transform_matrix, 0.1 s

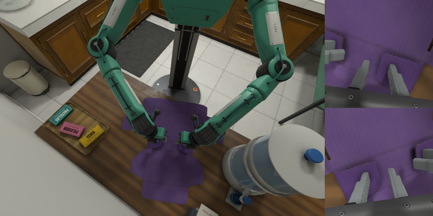R 696 -72 33, 1 38 -93, 7 92 37, 36. L 697 33 33, 0 -37 -93, -6 93 -37, 36. Base. Camera 910 -56 806, -46 -4 -89, -14 99 3
right matrix: -0.998 0.067 0.006 0.696 0.065 0.925 0.375 -0.072 0.020 0.375 -0.927 0.033; gripper: 0.036
left matrix: -0.998 -0.062 -0.002 0.697 -0.057 0.927 -0.372 0.033 0.025 -0.371 -0.928 0.033; gripper: 0.036
base: 0.000 0.000 0.000

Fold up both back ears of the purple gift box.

right matrix: -0.998 0.069 0.006 0.698 0.066 0.924 0.376 -0.073 0.021 0.376 -0.926 0.030
left matrix: -0.998 -0.064 0.000 0.699 -0.059 0.926 -0.373 0.033 0.024 -0.372 -0.928 0.031
